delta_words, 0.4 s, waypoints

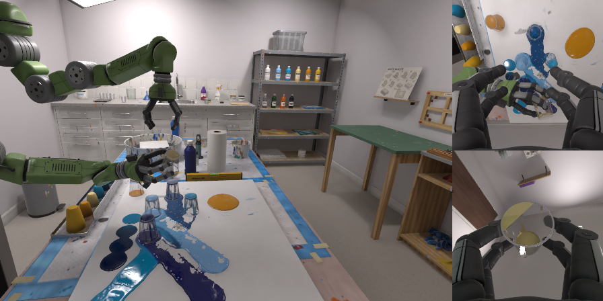R -169 288 740, 96 -24 -15, 7 -31 95, 45, tips 18 -30 146, 18 30 146, -18 29 146, -18 -29 146. L -224 195 878, -3 100 -4, 100 3 7, 63, tips 18 40 146, 18 -39 146, -18 -39 146, -18 39 147. Base. Camera 559, 1 31 95, 100 -3 0

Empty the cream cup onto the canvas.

R left 25 up 25 away 19 tipnear 18 ccw 3 tipright 11 close 15t500510498i500486497m500486497r500512497 L right 25 up 17 near 92 tipnear 1 cw 1 open 1t500500500i500500500m500501500r500500500 B500500500
